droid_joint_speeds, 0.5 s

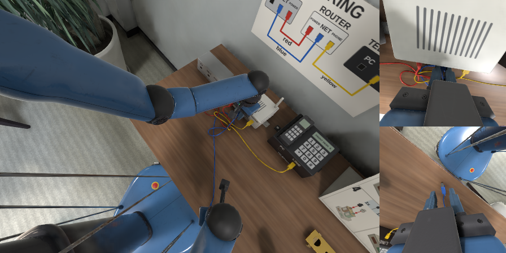R joints -25 -30 123 0 -93 156, 237 -143 69, 0 0 -100, -76 65 0, 33. L joints -15 25 59 0 -84 16, 564 85 40, 0 0 -100, 1 -100 0, 14. Torso joints 760. Base. Camera 198 -70 754, 22 30 -93, 81 -59 0

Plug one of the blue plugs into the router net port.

[0.01, 0.00, -0.08, 0.00, 0.07, -0.01, 0.65, 0.00, 0.00, 0.00, 0.01, 0.00, 0.00, 0.65, 0.000, 0.000, 0.000, 0.000]
